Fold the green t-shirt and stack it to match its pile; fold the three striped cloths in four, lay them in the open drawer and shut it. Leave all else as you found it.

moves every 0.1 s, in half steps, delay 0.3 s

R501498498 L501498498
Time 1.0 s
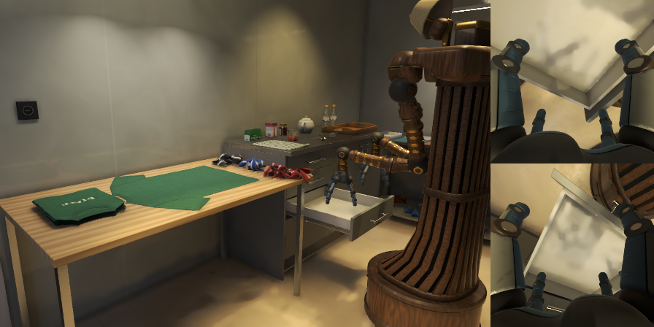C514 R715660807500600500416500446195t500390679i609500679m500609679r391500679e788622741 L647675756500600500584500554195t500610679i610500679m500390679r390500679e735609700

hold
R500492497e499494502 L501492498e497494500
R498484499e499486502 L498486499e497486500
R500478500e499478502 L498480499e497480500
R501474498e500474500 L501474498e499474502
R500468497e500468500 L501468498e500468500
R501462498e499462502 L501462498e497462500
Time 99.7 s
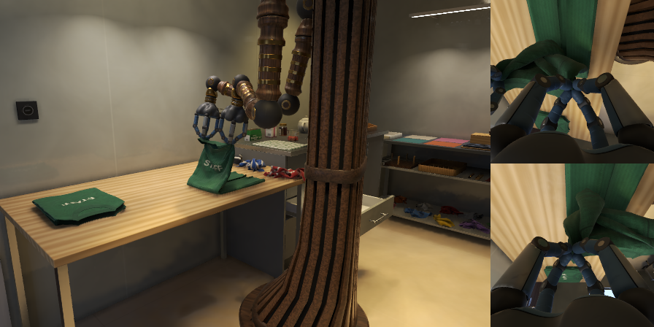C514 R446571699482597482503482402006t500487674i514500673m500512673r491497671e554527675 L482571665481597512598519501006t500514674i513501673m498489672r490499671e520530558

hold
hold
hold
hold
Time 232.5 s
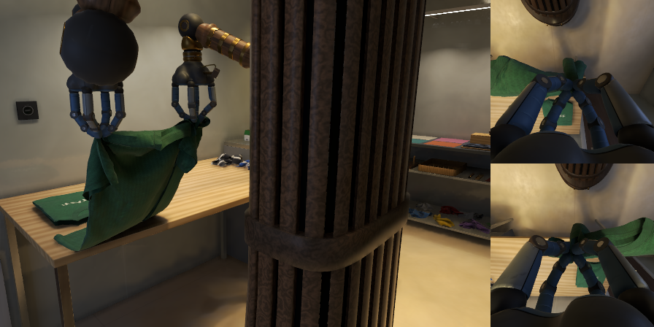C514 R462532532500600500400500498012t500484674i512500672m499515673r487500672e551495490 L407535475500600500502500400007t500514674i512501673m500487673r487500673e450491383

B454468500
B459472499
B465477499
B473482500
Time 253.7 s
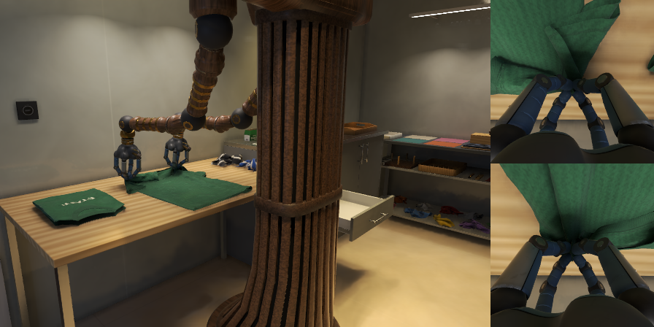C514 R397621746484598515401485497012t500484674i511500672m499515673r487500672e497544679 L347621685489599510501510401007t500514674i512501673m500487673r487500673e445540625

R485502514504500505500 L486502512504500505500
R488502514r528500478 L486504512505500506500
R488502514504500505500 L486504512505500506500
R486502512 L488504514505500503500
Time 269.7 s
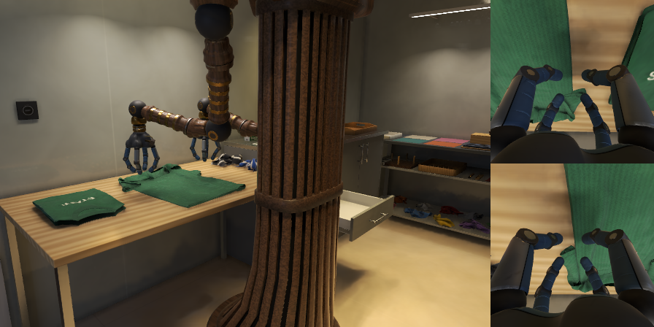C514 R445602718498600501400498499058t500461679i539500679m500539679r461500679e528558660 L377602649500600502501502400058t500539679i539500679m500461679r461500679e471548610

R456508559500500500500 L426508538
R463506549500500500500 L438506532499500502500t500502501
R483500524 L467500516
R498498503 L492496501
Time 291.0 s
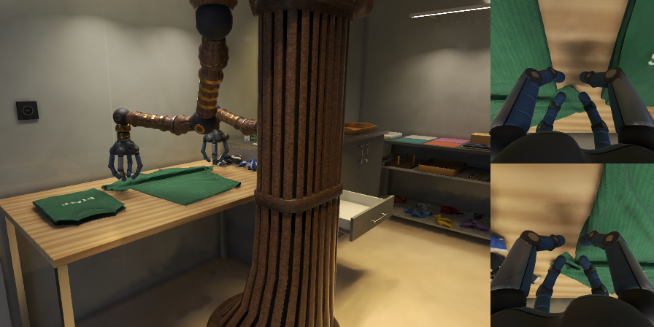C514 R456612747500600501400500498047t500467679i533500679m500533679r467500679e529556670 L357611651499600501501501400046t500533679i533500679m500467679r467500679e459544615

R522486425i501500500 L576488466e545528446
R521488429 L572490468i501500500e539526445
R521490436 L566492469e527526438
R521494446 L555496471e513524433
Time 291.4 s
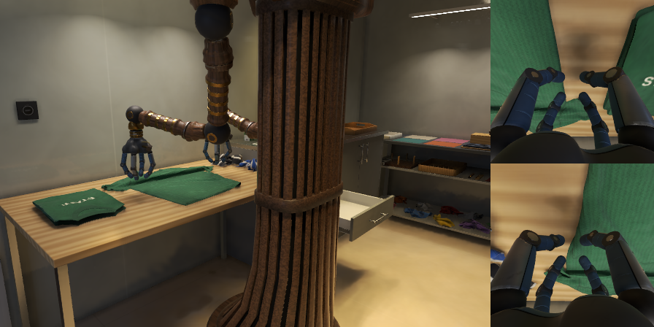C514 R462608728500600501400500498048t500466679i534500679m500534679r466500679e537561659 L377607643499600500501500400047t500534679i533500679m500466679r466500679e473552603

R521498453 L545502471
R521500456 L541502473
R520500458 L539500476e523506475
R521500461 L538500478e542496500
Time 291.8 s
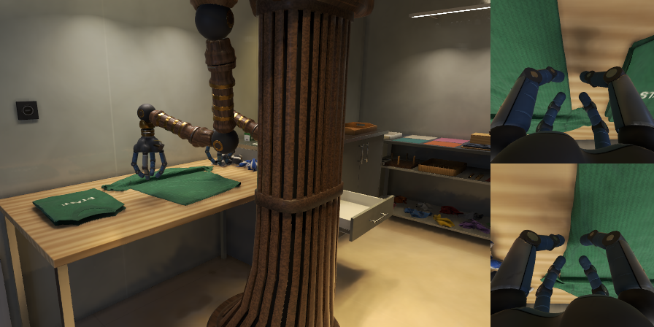C514 R466606714500600501400500499049t500466679i534500679m500534679r466500679e545563650 L391605636499600500501500400048t500534679i534500679m500466679r466500679e481559587

R522500462 L541500480e551492514
R525500454 L547500475e569484524
R530498440 L559500466e593472539
R534498431 L566500459e605458545
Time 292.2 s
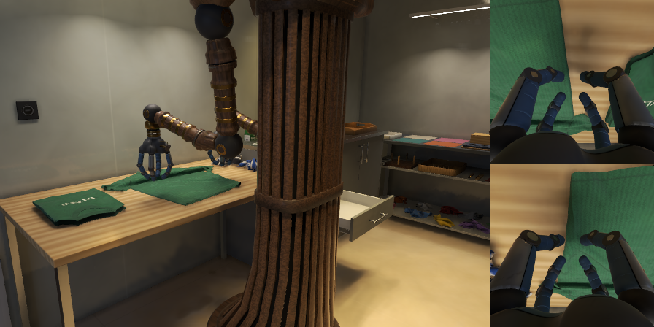C514 R471606705500600500400500498049t500466679i534500679m500534679r466500679e551564644 L399605631499600501501501400048t500534679i534500679m500466679r466500679e486561579

R536500428 L569500458e606450548
R536500428 L568500460e600444549
R534500428 L568500460e593438549
R534500428 L568500460e589430548
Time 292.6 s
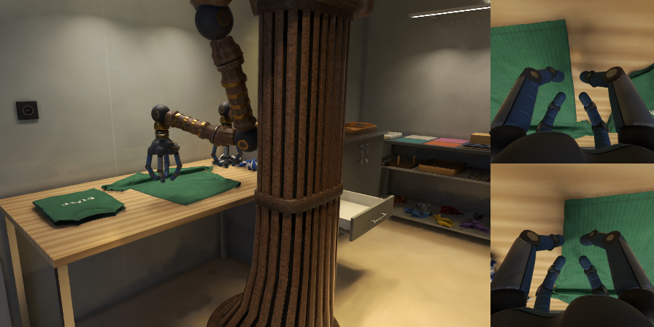C514 R476606694500600500400500499049t500466679i534500679m500534679r466500679e560564636 L409605626500600501501501400048t500534679i534500679m500466679r466500679e507554587

R534500428 L568500460e581424548
R527498445 L552500468e559438537
R513498475 L523500485e526470519
R500500493 L503500495
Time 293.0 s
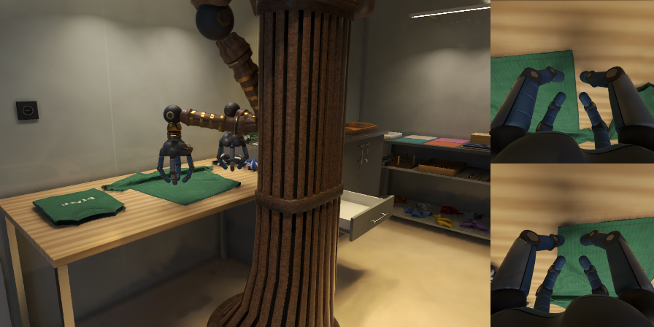C514 R485606677500600501400500499049t500466679i534500679m500534679r466500679e573563627 L426605616500600501501501400048t500534679i534500679m500466679r466500679e528540597

hold
hold
hold
hold
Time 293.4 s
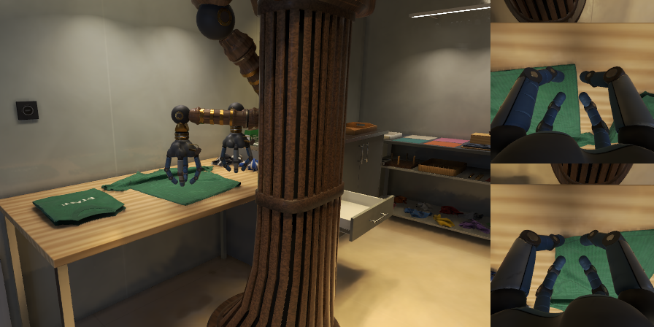C514 R489606670500600500400500499049t500466679i534500679m500534679r466500679e578562623 L433605612500600500501500400048t500534679i534500679m500466679r466500679e536532602

L500502500
hold
hold
hold
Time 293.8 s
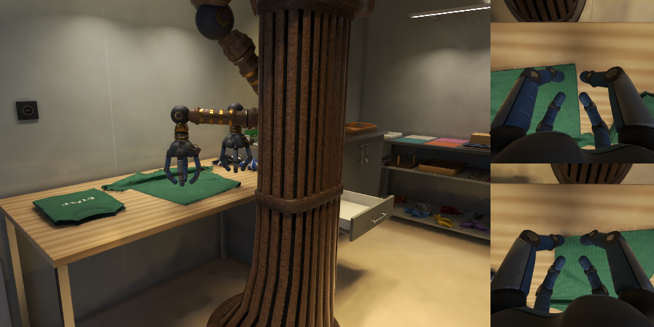C514 R489606670500600500400500498049t500466679i534500679m500534679r466500679e578562623 L433606612500600500501500400048t500534679i534500679m500466679r466500679e536532602

hold
R486516495 L502516501e502488518
R471532492i499500500r501500500 L505532503i499500500e501474537
R466538493 L504538505e499470543
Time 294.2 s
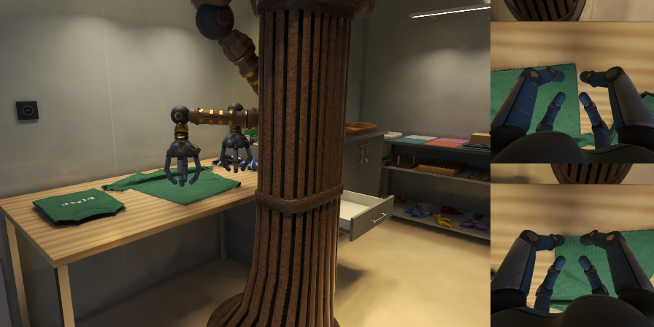C514 R489606670500600500400500498049t500466679i534500679m500534679r466500679e578562623 L433606612500600500501500400048t500534679i534500679m500466679r466500679e536532602

R466538496t500501500m500498500 L504538505t500499500m500501500r501500500e497470542
R467538494m500499500 L505538503e495472541
R467536491 L507538505e492474539
R469536492 L505536503e494488523
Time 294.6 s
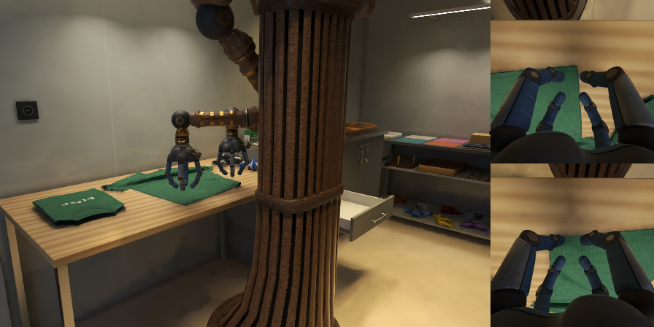C514 R485611669500600500400500498049t500466679i534500679m500534679r466500679e575562625 L433611613500600500501500400048t500534679i534500679m500466679r466500679e536528609

R470534494 L503534502
R482526494 L502526501
R495518497 L501518498
R501514498 L501514498
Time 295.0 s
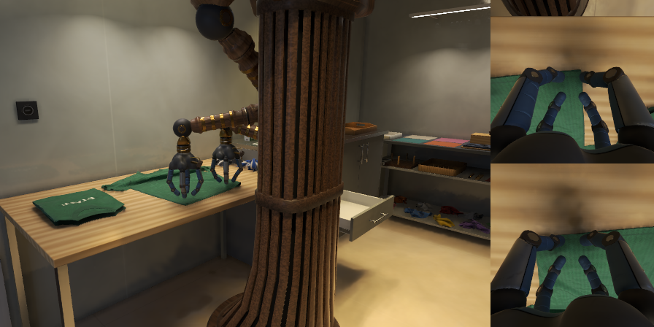C514 R476621668501600500400501498047t500467679i534500679m500533679r466500679e571564628 L434621615500600500501500400046t500533679i534500679m500467679r467500679e534523616

R501512498 L501514498
R501514498 L500514497
R500514497 L500514497
R500514497 L501514498
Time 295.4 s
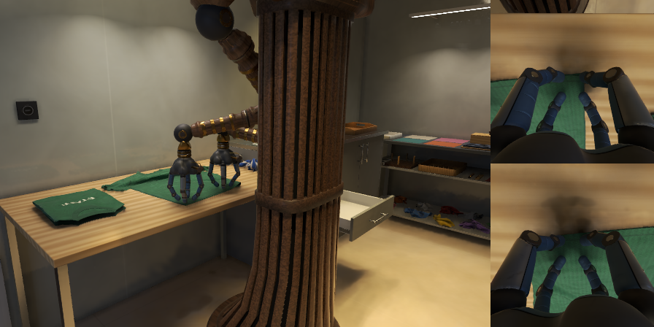C514 R474626667500600500400500498047t500467679i534500679m500533679r466500679e570564629 L435626615500600500501500400046t500533679i534500679m500467679r467500679e534524615

R500512497 L501514498
Lm500499500
R502506497
hold
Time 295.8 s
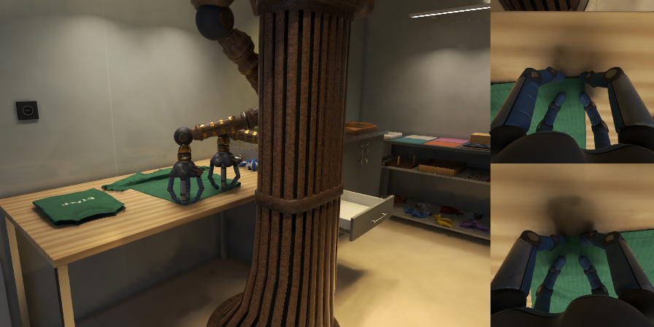C514 R474629667500600500400500498047t500467679i534500679m500533679r467500679e570564628 L434629615500600500501500400046t500533679i534500679m500467679r467500679e533526615

Rm500501500
hold
Lm500498501r499499500
R502508497t500499500 L501508498
hold
Rm500501501 Lr498499501
Rt500499501 Lm500497502
hold
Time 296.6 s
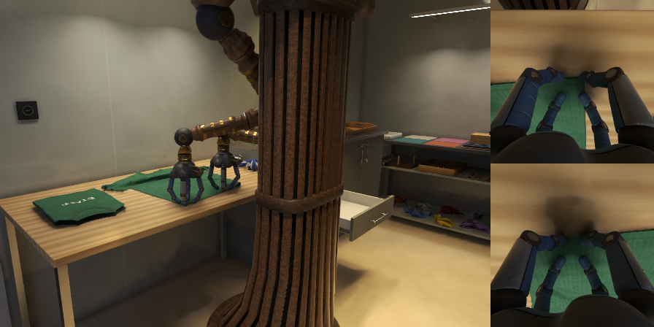C514 R474629667500600500400500498046t500467678i533500679m500533678r467500679e570564628 L434629615499600500501500400046t500533679i533500679m500468678r467500678e533526614

hold
Rt500504500i495500500m500496500r504500500 Lt500495500i495500500m500503501r503500501
Rt500505500 Lr504500501
Ri495500500m500495500r504500500 Lt500494500i495500500m500504501
Rt500504500i495500500m500496500r504500500 Lt500496500i495500500m500504501r505500501
Rt500503500m500496500r504500500 Lt500497500i496500500m500504501
Rt500499500i499500500m500500501r500501500 Lt500490495i485500493m500513494r514500494
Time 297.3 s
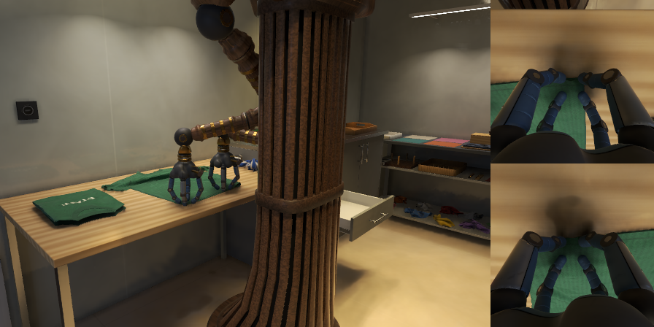C514 R474629667500600500400500498039t500471678i530500679m500530678r470500678e570564628 L434629615499600501501501400039t500529679i530500679m500470678r470500679e533526615

Rt500509495i485500492m500485493r514500493 Lt500480489i472500484m500527485r527500484
Rt500519489i472500483m500472483r527500484 Lt500481490i474500484m500525485r525500485
Rt500522488i468500480m500469480r531500481 Lt500493497i490500495m500510495r510500495
Rt500513493i481500488m500481488r519500488 Lt500499500i497499499m500503499r502500499
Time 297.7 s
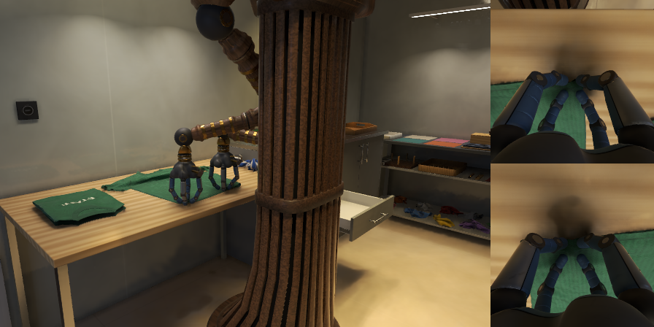C514 R473629667500600500400500498033t500474678i526500679m500527678r473500678e570564628 L435630615500600501501501400023t500521677i520500676m500479676r479500676e533526615

Rt500510494i483502489m501482489r518500489 Li495500498m500505498r504500498
Rt500516490i475502482m501474482r526500482 Lt500489493i482500489m500518489r517500489
Rt500517489i474503481m501473480r527500481 Lt500479486i470500477m500531477r529500478
Ri474503480m501473479r528500480 Lt500479485i470499476m500531476r530500477
Rt500518488i473503480m501472479
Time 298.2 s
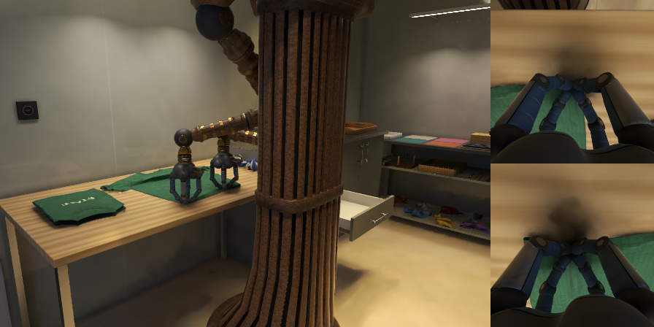C514 R474630667500600500400500498006t500487672i511497671m499512671r487500671e570564628 L435630615500600500501500400010t500515674i513501673m500485673r487500673e533526615

Ri473503479 Lt500480486
hold
Rm501471478r529499479
Rt500518487i472503478
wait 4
L498500496
hold
hold
hold
L500502497
Re501492506 Le496496499
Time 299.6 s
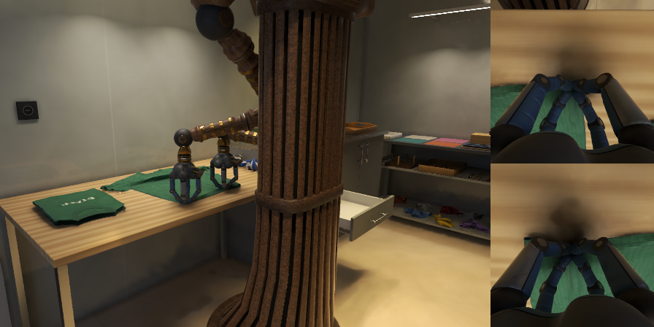C514 R474630667500600500400500498005t500487673i510497672m499512672r487501672e570564628 L434630615500600500501500400007t500513673i512500672m500486673r487500672e533526615

R500502500e501484506 Le496490499
Re499480502 Le495486497
R501502498e500474500 L500502497e493484495
Re500470500 Le492480494
Re499466502 Le490478493
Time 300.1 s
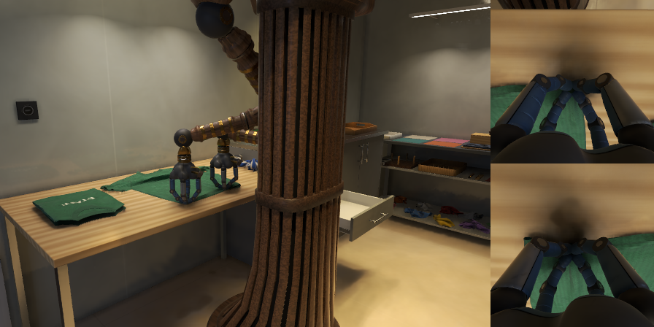C514 R474630667500600500400500498005t500487673i510497672m499512672r487501672e570562629 L434631615500600500501500400007t500513673i512500672m500486673r487500672e532525614

Re497462500 Le489476492
Re497460500 Le487474494
Re496460502 Le487474494
Re496462502 Le487474494
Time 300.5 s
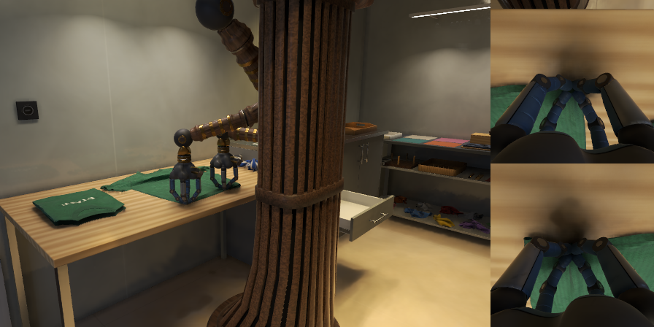C514 R474630667500600500400500498005t500487673i510497672m499512672r487501672e570556629 L434631615500600500501500400007t500513673i512500672m500486673r487500672e530521613

Re496464502 Le489476492
R500500497e495468504 L501500496e489480492
Re495472504 Le490482493
Re496476502 Le491484496
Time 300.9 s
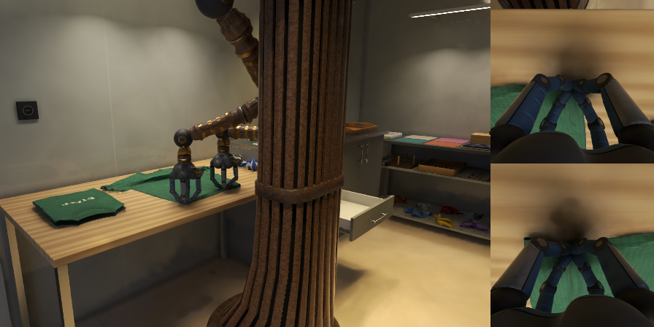C514 R474630667500600500400500498005t500487673i510497672m499512672r487501672e569547629 L434631615500600500501500400007t500513673i512500672m500486673r487500672e527515612

hold
Re499490502 L500498497e497494498
L501498498
hold
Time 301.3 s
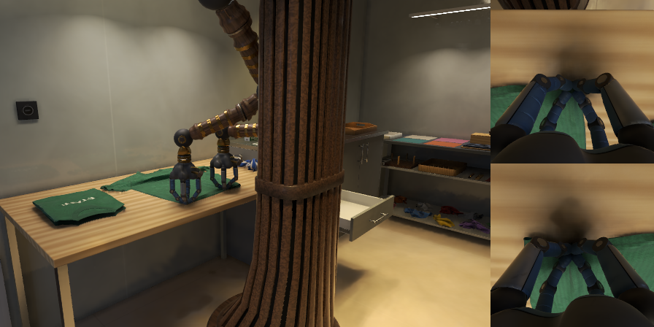C514 R474630667500600500400500498005t500487673i510497672m499512672r487501672e569540630 L434631615500600500501500400007t500513673i512500672m500486673r487500672e525510610

hold
hold
R498486499 L500494497
R497472500 L500488497
R497466500 L500486497
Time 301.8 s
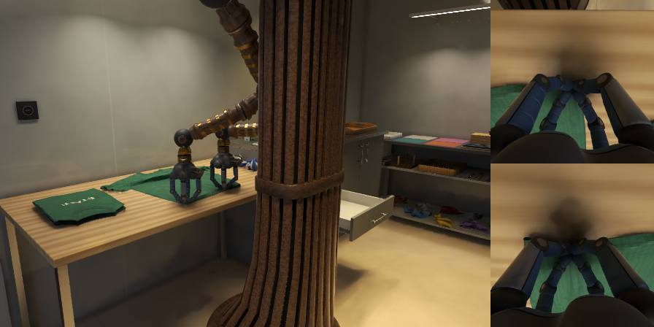C514 R474630667500600500400500498005t500487673i510497672m499512672r487501672e568539630 L434631615500600500501500400007t500513673i512500672m500486673r487500672e525509610

R498466499 L500486497
R496466499 L500486497
R496466499 L500486497
R497468500 L501486496
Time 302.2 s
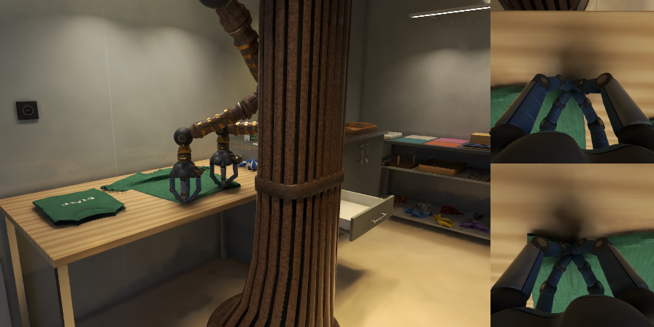C514 R473626667500600500400500498005t500487673i510497672m499512672r487501672e569539630 L434629615500600500501500400007t500513673i512500672m500486673r487500672e526509610

R497468500 L502486497
R497468500 L501486498
R498466499 L500486497
R498468499 L498488496
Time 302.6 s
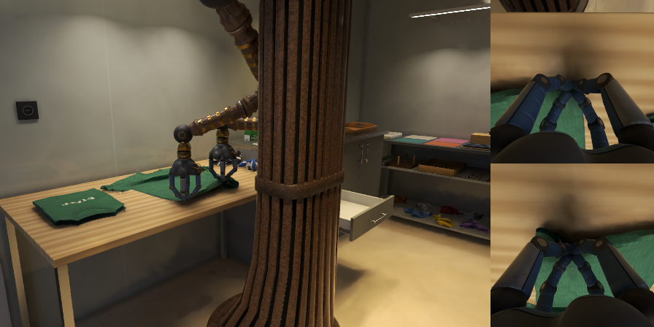C514 R472619668500600500400500498005t500487673i510497672m499512672r487501672e569539630 L434626615500600500501500400007t500513673i512500672m500486673r487500672e527508611

R497468500 L498488496
R493468503 L500486497
R492468504 L498486499
R492470504 L498488499
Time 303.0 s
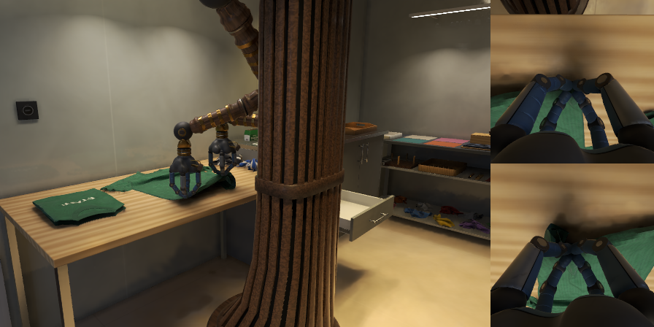C514 R472612668500600500400500498005t500487673i510497672m499512672r487501672e569539630 L434623615500600500501500400007t500513673i512500672m500486673r487500672e528507611

R492470504 L497488498
R494470505 L497488498
R493468507 L496488499
R491468506 L497486500
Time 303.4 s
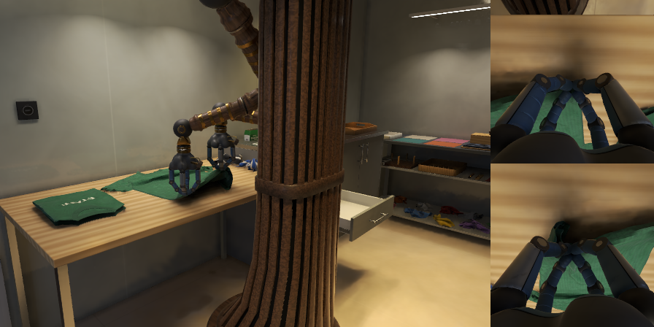C514 R470605669500600500400500498005t500487673i510497672m499512672r487501672e567539631 L434620615500600500501500400007t500513673i512500672m500486673r487500672e528506612

R491470506 L498486499
R494470505 L497488498
R494468505 L497488498
R491468506 L497488498
